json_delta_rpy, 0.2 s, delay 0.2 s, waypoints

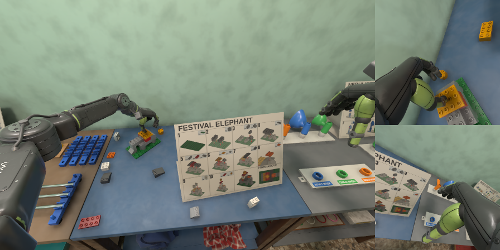R 446 -311 357, 0 0 -100, 100 1 0, 96, tips 15 -12 123, 21 106 124, 4 106 125, -13 107 122, -28 104 102. L 648 297 88, 1 1 -100, -83 56 0, 44, tips 13 -16 124, 24 -75 125, 6 -75 125, -10 -40 66, -21 -39 60. Base. Camera 98 10 601, 76 13 -64, 17 -99 0

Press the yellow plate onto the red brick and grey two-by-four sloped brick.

{"right": {"position": {"x": 3.0, "y": 0.9, "z": -0.7}, "rotation": {"roll": 0.0, "pitch": 0.0, "yaw": -0.5}}, "left": {"position": {"x": -4.6, "y": 2.3, "z": -18.7}, "rotation": {"roll": -1.1, "pitch": 0.7, "yaw": -0.6}, "grip": 0.41, "thumb": {"thumb_x": 4.0, "thumb_y": -5.0, "thumb_z": 1.0}, "index": {"index_x": 0.2, "index_y": 0.4, "index_z": 0.2}, "middle": {"middle_x": 0.0, "middle_y": 0.4, "middle_z": 0.2}, "ring": {"ring_x": -0.2, "ring_y": -0.1, "ring_z": -0.6}, "little": {"little_x": 0.3, "little_y": 0.0, "little_z": 0.3}}, "base": {"forward": 0.1, "left": 0.0, "turn_left": 0.0}}
